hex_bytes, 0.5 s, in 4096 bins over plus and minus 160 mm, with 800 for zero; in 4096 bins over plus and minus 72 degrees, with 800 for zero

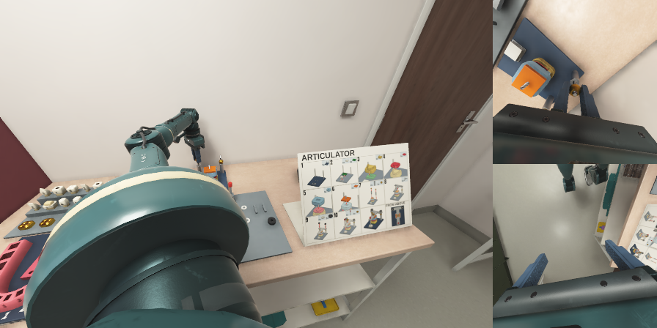R 386 139 -36, 0 100 0, -50 0 86, 110. L -238 405 685, 0 100 0, -66 0 75, 20. Base. Head 60 32. Camera 511, 0 53 85, 100 0 0

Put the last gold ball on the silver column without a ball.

80080080080080080000080B80988C800800800E29800800800800800
